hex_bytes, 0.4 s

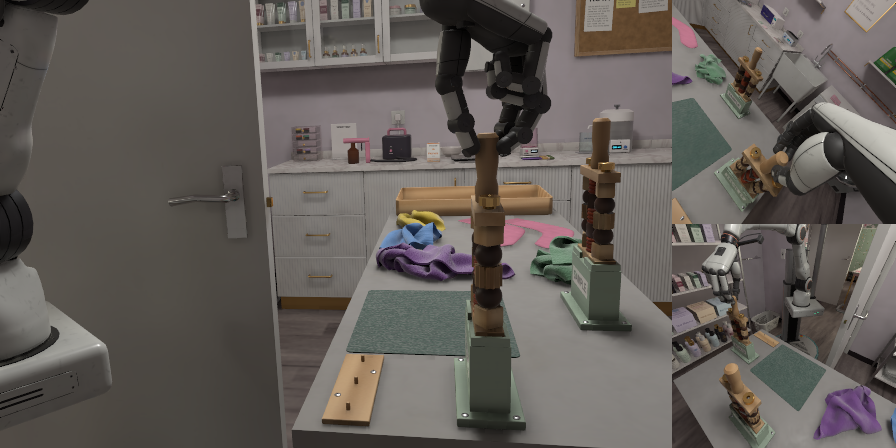R 184 48 699, -1 100 0, 98 1 18, 17, tips 21 44 176, 34 83 178, 8 81 177, -14 57 87, -30 57 78. Base. Camera 1187, -1 20 98, 100 5 0

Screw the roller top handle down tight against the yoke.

7FD7F27F68037FDAA1FDC81284B7DC7F67E37F17FD7C97E880380E7C17F48167C7800800800
